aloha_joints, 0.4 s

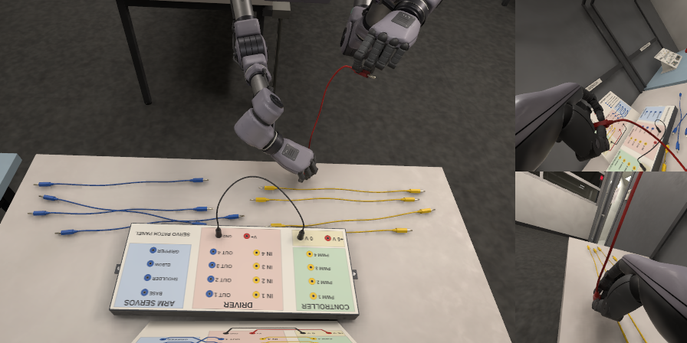R joints 53 -12 50 42 -82 -46, 658 17 42, -14 35 -93, 49 84 24, 5, tips 15 35 124, 21 56 126, 5 53 125, -11 49 121, -29 50 109. L joints 68 -11 84 25 -88 -13, 708 65 411, 39 -35 -85, -69 50 -53, 0, tips 15 -35 109, 22 -55 109, 5 -45 63, -12 -43 55, -28 -40 51. Torso joints 354. Base. Camera 1286 -153 839, -61 3 -79, -1 100 4
[1.188, -0.190, 1.464, 0.428, -1.538, -0.228, 0.00, 0.015, -0.035, 0.109, 0.022, -0.055, 0.109, 0.005, -0.045, 0.063, -0.012, -0.043, 0.055, -0.028, -0.040, 0.051, 0.927, -0.208, 0.867, 0.734, -1.430, -0.796, 0.05, 0.015, 0.035, 0.124, 0.021, 0.056, 0.126, 0.005, 0.053, 0.125, -0.011, 0.049, 0.121, -0.029, 0.050, 0.109, 0.354, 0.000, 0.000, 0.000]

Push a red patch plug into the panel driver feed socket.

[1.132, -0.129, 1.478, 0.506, -1.571, -0.122, 0.00, 0.019, -0.048, 0.103, 0.021, -0.040, 0.097, 0.005, -0.045, 0.063, -0.012, -0.044, 0.055, -0.027, -0.039, 0.051, 0.899, -0.143, 1.071, 0.776, -1.498, -0.742, 0.00, 0.018, 0.051, 0.118, 0.020, 0.043, 0.121, 0.005, 0.049, 0.122, -0.011, 0.049, 0.121, -0.029, 0.050, 0.109, 0.354, 0.000, 0.000, 0.000]
